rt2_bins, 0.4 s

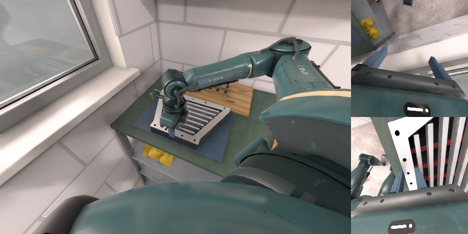R 357 -224 56, 1 0 -100, 50 -87 1, 28. L 398 213 312, 0 0 -100, 0 100 0, 110. Base. Head -35 47. Camera 94 -46 472, 56 -39 -73, -57 -82 0

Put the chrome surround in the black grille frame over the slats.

0 128 128 123 128 128 128 255 128 128 128 128 128 128 0 128 128 128 128 128
